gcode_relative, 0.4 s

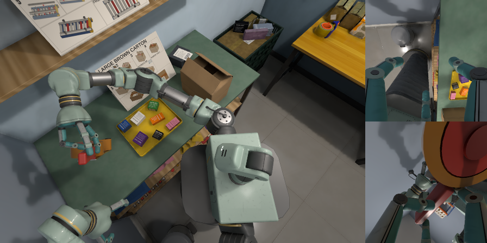R 521 -83 1265, -16 91 -37, -94 -26 -23, 83, tips 0 10 124, 39 38 147, -73 41 146. L 466 108 1121, 0 0 -100, 92 -39 0, 103, tips 0 60 147, 51 -30 147, -51 -30 147. Base. Camera 182 58 1782, 3 -40 -91, -100 5 -5

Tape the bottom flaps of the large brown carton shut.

T1 G91 G1 X-4.3 Y1.4 Z42.7 A9.6 B1.3 C0.2 S67.7
T2 G91 G1 X0.0 Y0.0 Z0.0 A0.0 B0.0 C0.0 S103.4
